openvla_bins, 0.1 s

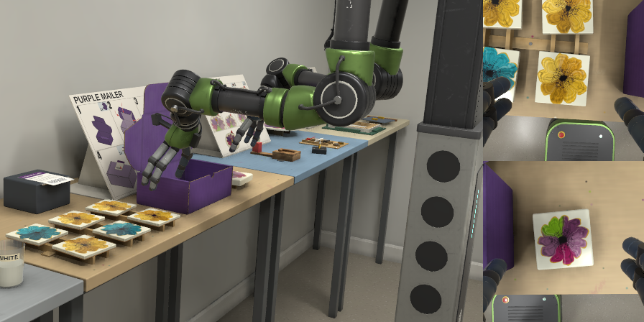R 3 -51 1927, -40 86 33, 39 -17 91, 116, tips 0 -67 146, 12 66 147, -12 66 147. L -176 36 1506, -39 85 36, 46 -16 87, 104, tips 0 61 145, 12 -60 147, -12 -60 147. Base. Camera 491, 6 -97 -21

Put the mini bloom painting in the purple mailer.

126 136 130 128 128 128 234 128 128 128 128 128 128 128 128 128 126 136 130 128 128 128 210 128 128 128 128 128 128 128 128 128 128 128 128
